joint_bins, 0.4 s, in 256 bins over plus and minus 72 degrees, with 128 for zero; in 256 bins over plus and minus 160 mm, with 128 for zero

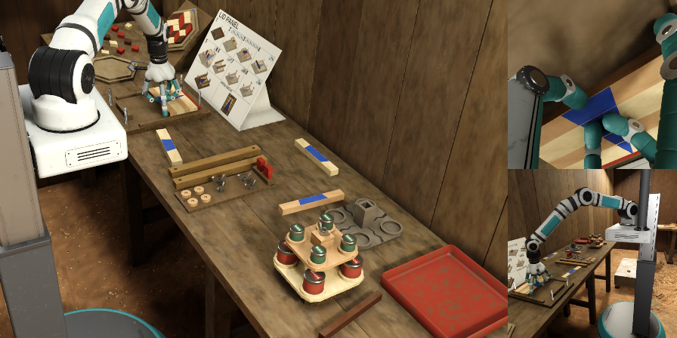R joints -52 69 63 -2 47 51, 483 532 838, 4 0 -100, 100 5 4, 23, tips 0 -21 134, 89 -29 145, 10 16 132, -11 16 133, -89 -29 145. Torso joints 772. Base. Camera -165 -1246 1827, 42 72 -56, 88 -47 5

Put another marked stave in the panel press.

128 128 128 128 128 128 51 128 126 128 139 125 121 131 131 128 126 131 128 115 124 120 128 128 128 128
